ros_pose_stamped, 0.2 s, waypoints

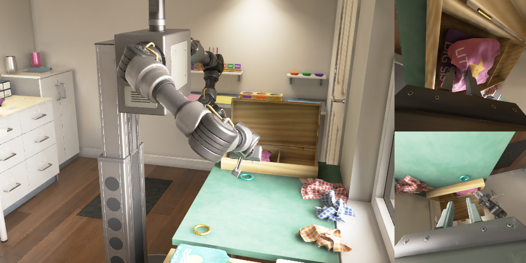R 401 -19 189, 2 81 -58, -100 2 0, 30. L 308 406 65, 56 -1 -83, 83 -2 56, 24. Base. Camera 527 -1405 742, -22 93 -31, 97 23 1
right_pose: {position: {x: 0.4013, y: -0.0186, z: 0.1891}, orientation: {x: -0.622, y: 0.635, z: 0.320, w: 0.329}}
right_gripper: {position: 0.0300}
left_pose: {position: {x: 0.3076, y: 0.4060, z: 0.0645}, orientation: {x: 0.685, y: 0.667, z: 0.206, w: 0.209}}
left_gripper: {position: 0.0242}
base: {forward: 0.0000, left: 0.0000, turn_left: 0.000}

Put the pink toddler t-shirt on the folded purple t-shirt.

left_pose: {position: {x: 0.2990, y: 0.4061, z: 0.0758}, orientation: {x: 0.685, y: 0.667, z: 0.206, w: 0.209}}
